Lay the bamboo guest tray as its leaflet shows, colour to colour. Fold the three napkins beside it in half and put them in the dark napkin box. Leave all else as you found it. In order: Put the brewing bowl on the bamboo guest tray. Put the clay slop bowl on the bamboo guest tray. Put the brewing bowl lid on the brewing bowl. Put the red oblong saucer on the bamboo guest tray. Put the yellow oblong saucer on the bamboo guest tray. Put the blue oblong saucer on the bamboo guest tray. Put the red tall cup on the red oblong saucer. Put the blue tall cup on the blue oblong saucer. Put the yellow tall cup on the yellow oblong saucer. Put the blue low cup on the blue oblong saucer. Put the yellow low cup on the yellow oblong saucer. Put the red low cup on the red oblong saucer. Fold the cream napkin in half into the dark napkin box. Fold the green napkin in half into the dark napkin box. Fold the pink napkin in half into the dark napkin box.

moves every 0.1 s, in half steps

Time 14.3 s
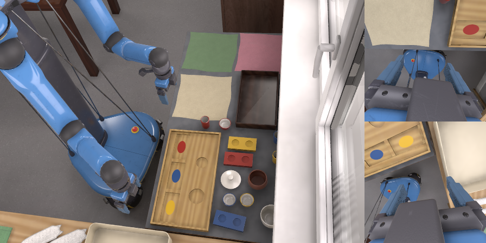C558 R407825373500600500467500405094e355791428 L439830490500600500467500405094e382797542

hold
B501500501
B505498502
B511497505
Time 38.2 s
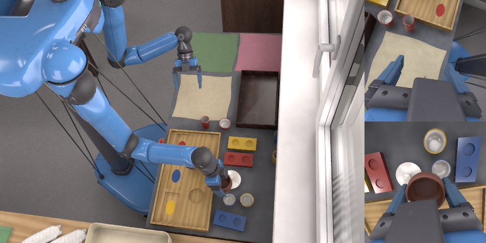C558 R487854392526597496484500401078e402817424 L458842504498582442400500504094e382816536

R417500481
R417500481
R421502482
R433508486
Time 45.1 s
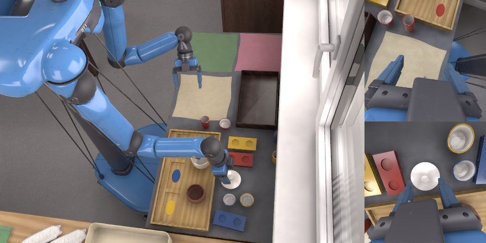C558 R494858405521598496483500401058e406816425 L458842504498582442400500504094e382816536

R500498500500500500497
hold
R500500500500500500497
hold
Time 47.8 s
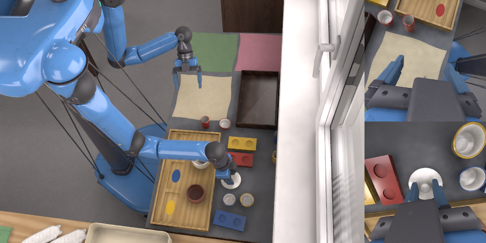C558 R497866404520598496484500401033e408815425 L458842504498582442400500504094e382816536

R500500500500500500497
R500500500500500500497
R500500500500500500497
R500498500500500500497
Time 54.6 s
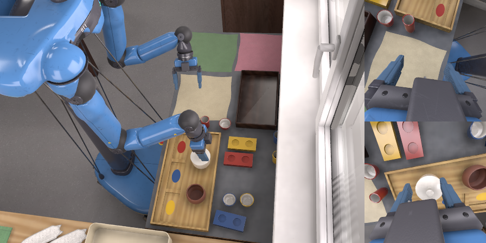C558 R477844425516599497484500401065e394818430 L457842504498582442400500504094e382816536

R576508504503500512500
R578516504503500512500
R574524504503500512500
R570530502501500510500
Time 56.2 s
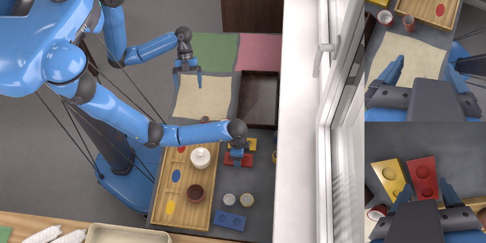C558 R506864426500600500483500401065e426809429 L458842504498582442400500504094e382816536

R500510500
R500514502
R500518502
R500516500
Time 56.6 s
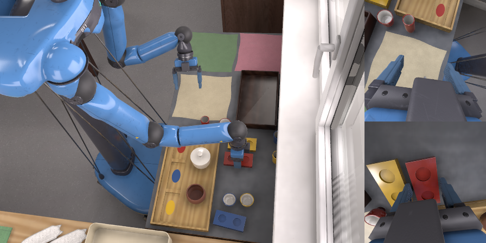C558 R506868426500600500483500401065e426809429 L458842504498582442400500504094e382816536

R500512500
hold
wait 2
R500500500500500500495
hold
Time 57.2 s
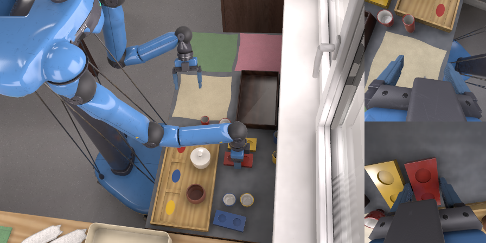C558 R506869426500600500483500401065e426808429 L458842504498582442400500504094e382816536

hold
hold
hold
R498498500500500500495
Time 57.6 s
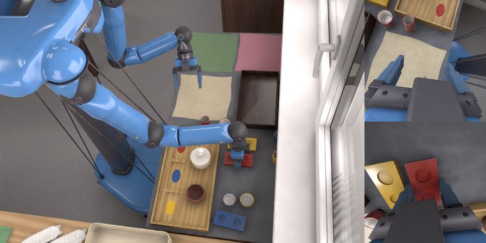C558 R506869426500600500483500401058e426808429 L458842504498582442400500504094e382816536

hold
R500498500500500500495
hold
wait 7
R500492500
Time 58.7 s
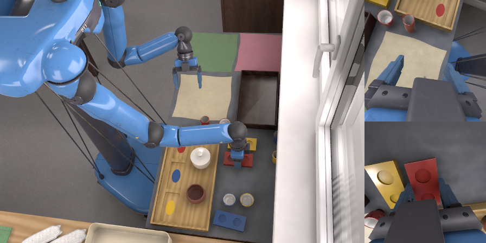C558 R506869426500600500483500401058e426809429 L458842504498582442400500504094e382816536

R500484500
R500472500
R498462502
R498454508498496498500
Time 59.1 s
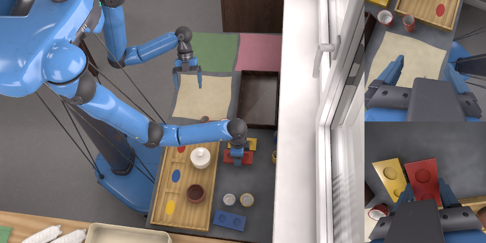C558 R506862426500600500484500401058e426809429 L458842504498582442400500504094e382816536

R497450514498492496500
R493442520500488494500
R488438529498484492500
R478444535497480490500
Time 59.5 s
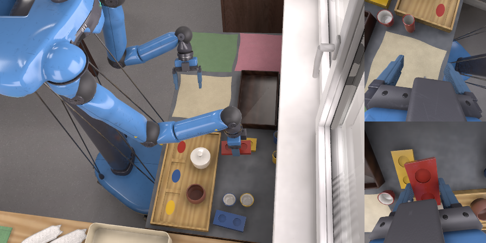C558 R504850432506600499495499400058e423810431 L458842504498582442400500504094e382816536

R468456536498476492500
R462472532496472494500
R458484530496468496500
R454492531496468498500
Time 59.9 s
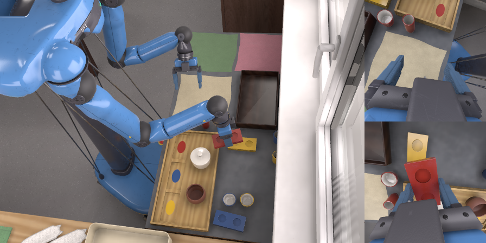C558 R495844439511599498517496402058e415813433 L458842504498582442400500504094e382816536

R452496531496470498500
R450498531496470496500
R450498531496468496500
R448498529494468496500
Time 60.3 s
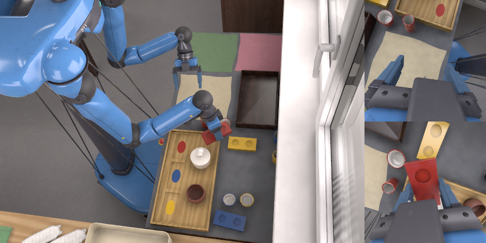C558 R484844446515599497540491409058e405816434 L458842504498582442400500504094e382816536

R447498525496468498500
R449502519496468498500
R453504513496470500500
R454506509498470504500
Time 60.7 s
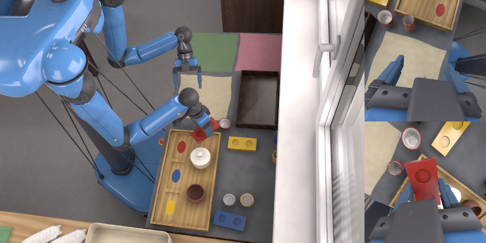C558 R473844450516599498561488421058e394818432 L458842504498582442400500504094e382816536

R456506504498470506500
R458508500498468506500
R458510496498468506500
R458510494498470506500
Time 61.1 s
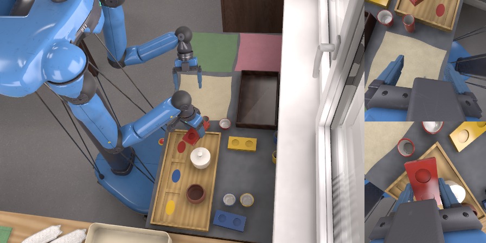C558 R464847450512599500578491439058e386818430 L458842504498582442400500504094e382816536

R458510492498470508500
R457510490498470508500
R457510490496470508500
R457510490496470506500
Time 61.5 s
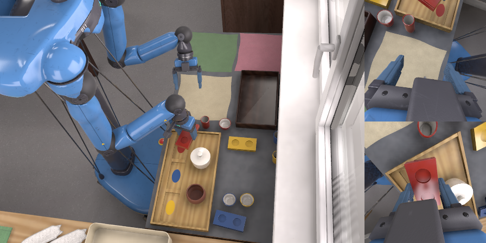C558 R454849448506600500591495459058e379818428 L458842504498582442400500504094e382816536

R461512492498472506500
R470512494498476506500
R480514493498480506500
R484524495500484504500
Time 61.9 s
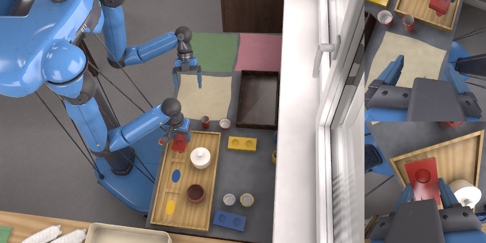C558 R448853447501600500597499476058e374818427 L458842504498582442400500504094e382816536

R486532495500488502500
R490536495500492502500
R494534494500494502500
R498526496500496500500
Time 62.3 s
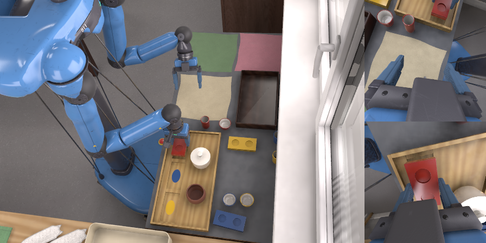C558 R446861446500600500598500482058e370817426 L458842504498582442400500504094e382816536

R500516498500496500500
hold
hold
hold
R498504502
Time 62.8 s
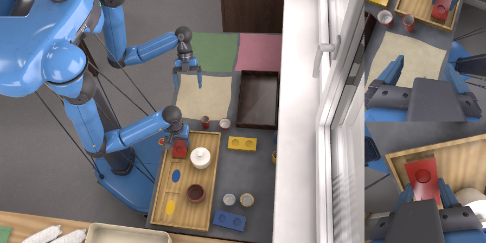C558 R446862446500600500599500483058e370817426 L458842504498582442400500504094e382816536

R498510502
R498512500
R498510500
R500510500
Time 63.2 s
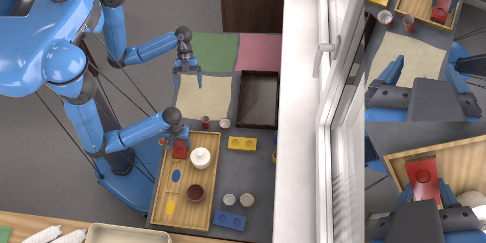C558 R446865446500600500599500483058e369817426 L458842504498582442400500504094e382816536

R500510500
R500508500
R500506500
hold
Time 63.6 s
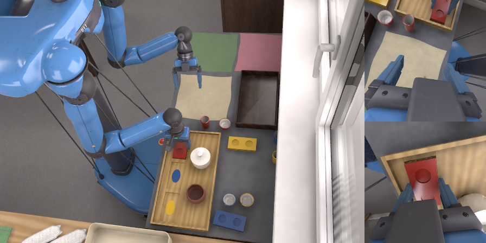C558 R446867446500600500599500483058e369817426 L458842504498582442400500504094e382816536

hold
R500502500500500500515
R500502500500500500512
hold
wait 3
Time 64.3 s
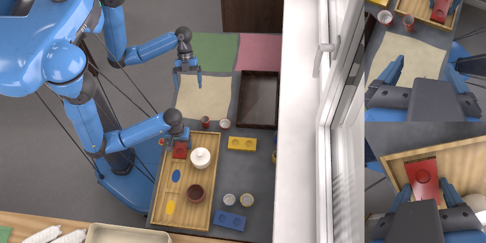C558 R446867446500600500599500483070e369817426 L458842504498582442400500504094e382816536

hold
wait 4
R500492500
R500484500
R500472500
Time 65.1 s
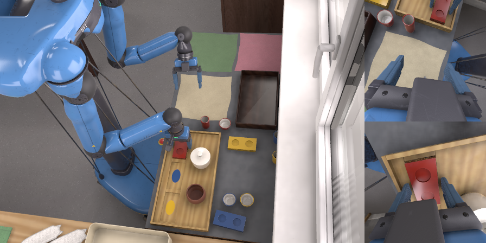C558 R446866446500600500599500483070e369817426 L458842504498582442400500504094e382816536

R500462500
R506460502500502498500
R514464505500506498500
R520472505500514498500
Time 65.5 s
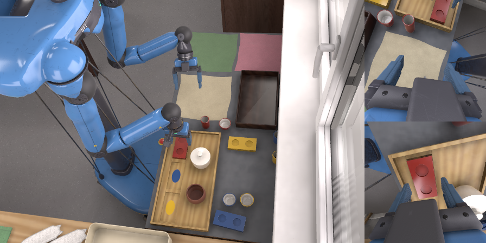C558 R447858446501600500598499481070e372817426 L458842504498582442400500504094e382816536

R526480505500522498500
R535486508502528496500
R541488510502532496500
R543490510502532496500
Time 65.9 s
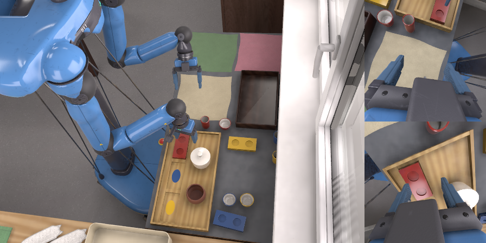C558 R455854448503600500592497462070e379818428 L458842504498582442400500504094e382816536

R543490510502530496500
R542490508500532494500
R542490508500532494500
R544492507502530496500
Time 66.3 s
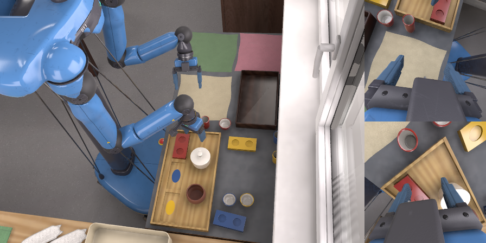C558 R464852450507600499580494440070e387818430 L458842504498582442400500504094e382816536

R544494505502532496500
R544494501502532496500
R544496501502530498500
R548498499502532500500
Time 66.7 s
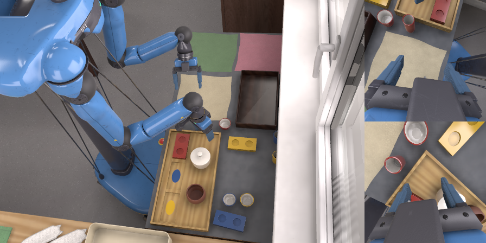C558 R474851450509600499563493423070e395818433 L458842504498582442400500504094e382816536

R550500497502532500500
R550502495502532502500
R550506493502532504500
R550506491502530502500
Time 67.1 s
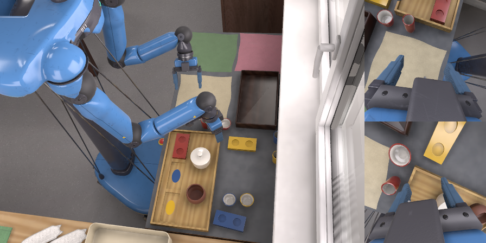C558 R486852449507600498542496409070e407816434 L458842504498582442400500504094e382816536

R550506491502530502500
R550506491502532502500
R550506491502532502500
R550506491502532502500
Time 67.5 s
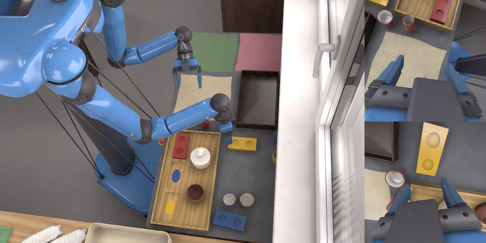C558 R497853447505600499518498402070e417812435 L458842504498582443400500504094e382816536

R548506491502532502500
R546506491502530502500
R542508492502528502500
R534516494502522502500
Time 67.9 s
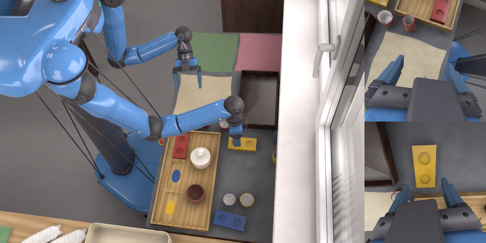C558 R507855445502600499495499400070e427808435 L458842504498582442400500504094e382816536

R524524497502518502500
R516532497500514502500
R508536498500508502500
R504528500500504500500
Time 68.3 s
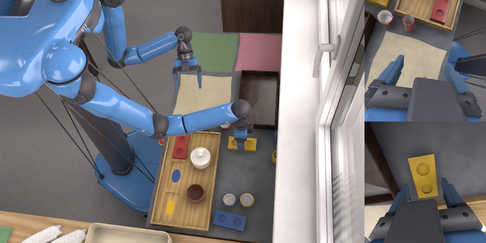C558 R511862444500600500484500401070e432805435 L458842504498582442400500504094e382816536

R502518500500504500500
hold
hold
hold
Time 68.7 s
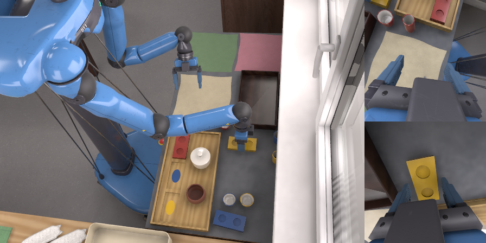C558 R511864444500600500482500402070e432805435 L458842504498582442400500504094e382816536

R500504500
R500510500
R500514500
R500518500
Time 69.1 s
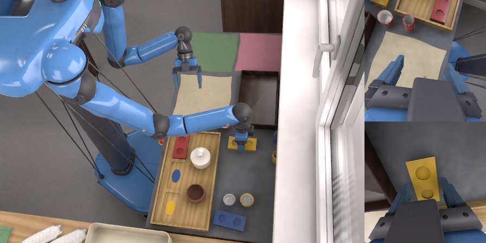C558 R511866444500600500482500402070e432805435 L458842504498582442400500504094e382816536

R500516500
R500510500
hold
R498502500
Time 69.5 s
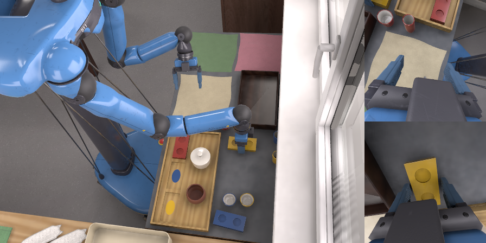C558 R511869444500600500482500402070e432805435 L458842504498582442400500504094e382816536

hold
R500500500
R500500500500500500495
hold
R500498500
hold
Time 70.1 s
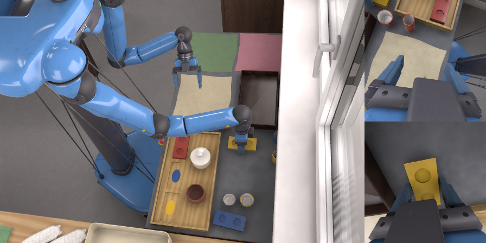C558 R511869444500600500482500402065e432805435 L458842504498582442400500504094e382816536

R500500500500500500495
R500500500
R500498500500500500495
R500498500
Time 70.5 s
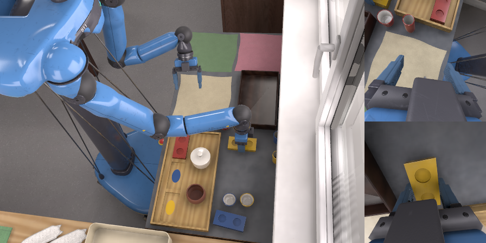C558 R511869444500600500482500402058e432805435 L458842504498582442400500504094e382816536

R500498500500500500495
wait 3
R500492500
R500484500
R498472498
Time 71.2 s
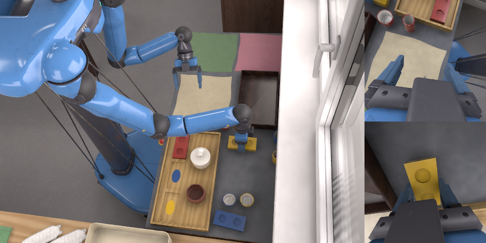C558 R511867444500600500482500402058e432805435 L458842504498582442400500504094e382816536

R498462494
R493460480500494500500
R486464463500490498500
R481464445500486498500
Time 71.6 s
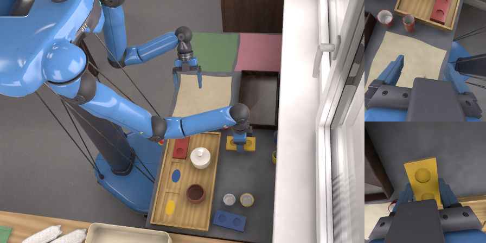C558 R509859438501600500488500401058e430807433 L458842504498582442400500504094e382816536

R476464433500482498500
R472466427498480498500
R468468426498480498500
R464474430498476498500
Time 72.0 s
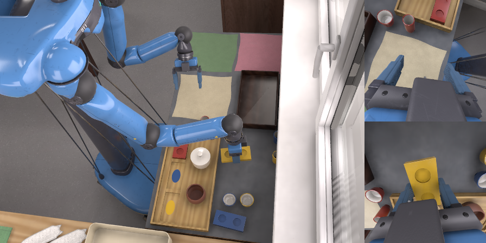C558 R503851422503600500504500400058e424810428 L458842504498582442400500504094e382816536

R462480436498472496500
R461486440496470496500
R459490444496468498500
R455492444496468498500
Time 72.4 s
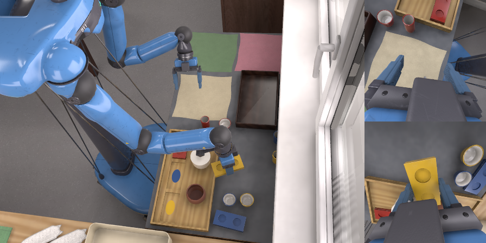C558 R493849409506600499527497404058e416813425 L458842504498582442400500504094e382816536

R453492445498468498500
R453494447498466498500
R453494447496466498500
R453494447496468498500
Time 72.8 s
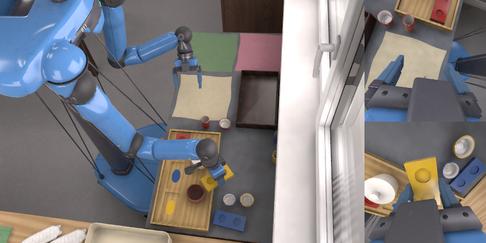C558 R483848397508600498551495414058e408815423 L458842504498582442400500504094e382816536

R451494451496468498500
R447498455496468498500
R446498459496468498500
R442500465498466500500
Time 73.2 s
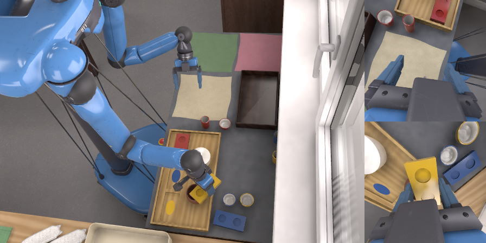C558 R471847387510599499571492430058e400817423 L458842504498582442400500504094e382816536

R438502471498466502500
R437502476498468504500
R435504478496468506500
R431506482496468506500
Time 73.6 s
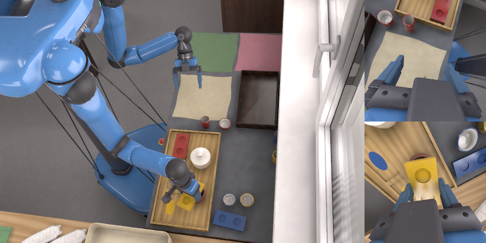C558 R456848382507600499587493450058e392818425 L458842504498582442400500504094e382816536

R429506486498468504500
R431506488498468504500
R435506490498470504500
R447510491498474504500
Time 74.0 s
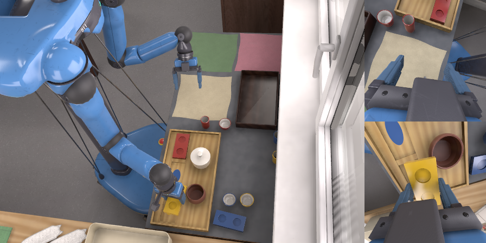C558 R441850379505600500596495472058e384818430 L458842504498582442400500504094e382816536

R462516494498478504500
R472524496498486504500
R480532497500494504500
R486538499500496504500
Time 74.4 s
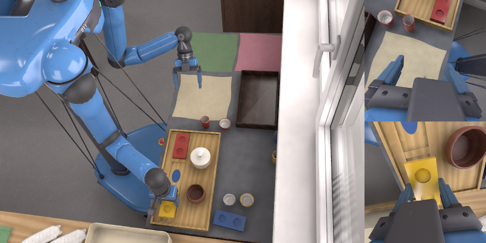C558 R436857378502600500598498482058e381818434 L458842504498582442400500504094e382816536

R490538499500496504500
R494528500
R498516500
R500506500
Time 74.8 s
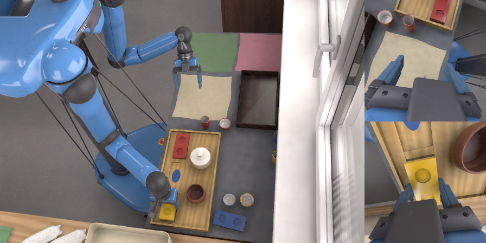C558 R434862378500600500599500483058e380818435 L458842504498582443400500504094e382816536

hold
R500498500
hold
R500500500
R500504500
R500508500
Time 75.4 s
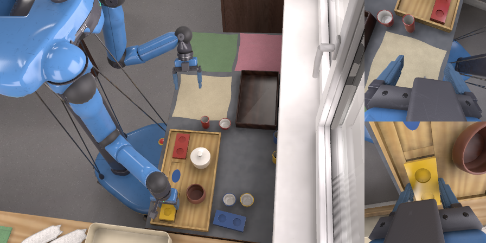C558 R434863378500600500599500483058e380818435 L458842504498582443400500504094e382816536

R500510500
R498510500
R498510500
R500508500
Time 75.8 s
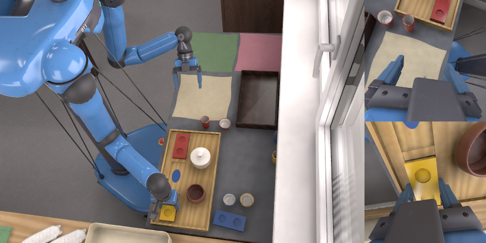C558 R434866378500600500599500483058e380818436 L458842504498582443400500504094e382816536

R500506500
R500506502
hold
R500500500
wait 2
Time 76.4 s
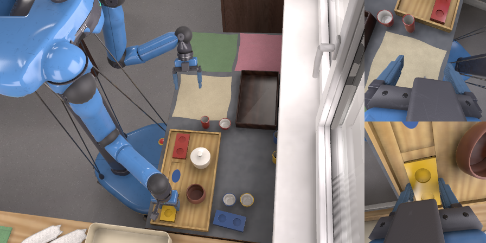C558 R434867378500600500599500483058e380818436 L458842504498582442400500504094e382816536

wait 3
R500500500
hold
hold
R500502500500498500514
R500502500500500500508
R500502500500500500500
hold
hold
